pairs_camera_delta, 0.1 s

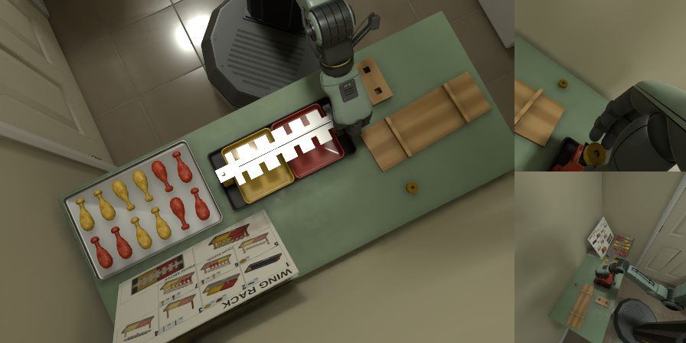R 203 -137 1031, 1 12 99, 40 91 -11, 31, tips 19 31 149, 31 81 150, 8 81 150, -14 50 76. Base. Camera 2028, -1 -12 -99

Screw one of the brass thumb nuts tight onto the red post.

position x=+0 y=+1 z=+0 rotation rx=-0.2 ry=-1.9 rz=-15.7 grip=-1 thumb thumb_x=+1 thumb_y=+0 thumb_z=+0 index index_x=+0 index_y=+0 index_z=+0 middle middle_x=+0 middle_y=-1 middle_z=+0 ring ring_x=+0 ring_y=-1 ring_z=+3 | base forward=+0 left=+0 turn_left=+0.0
